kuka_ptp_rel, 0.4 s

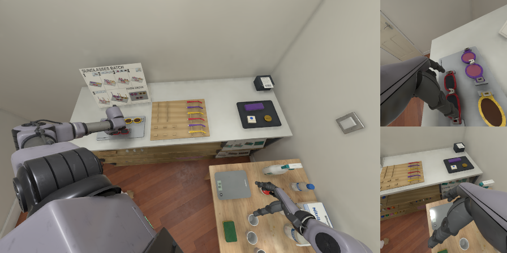R joints 9 31 117 -120 100 -159, 365 -174 1144, -43 37 -82, 90 28 -34, 96, tips 15 -12 123, 26 105 124, 5 106 125, -16 106 122, -40 102 103. L joints -45 59 90 41 -75 169, 91 670 895, 12 8 -99, 92 -37 8, 66, tips 15 8 124, 26 -102 125, 5 -43 74, -11 -40 66, -27 -37 59. Torso joints 716. Base. Head 46 65. Camera 202 43 1727, 29 30 -91, 71 -70 0

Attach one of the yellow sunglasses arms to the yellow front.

L: GRIP(71.2)
L: SET_thumb({thumb_x -0.2, thumb_y 1.3, thumb_z -0.6})
L: SET_index({index_x 0.2, index_y -2.4, index_z -0.8})
